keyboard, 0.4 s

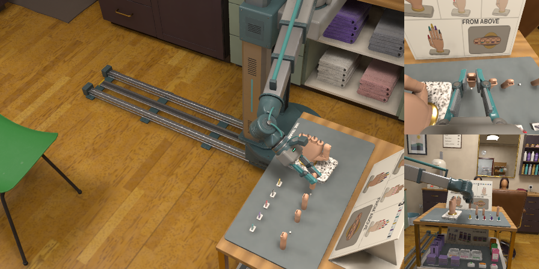R 269 1271 930, 68 53 -50, -57 -5 -82, 17. Base. Camera 2165, -5 75 66, 100 7 0

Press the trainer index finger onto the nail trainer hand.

> d1 r56 w15 k11 e21 l8 x17
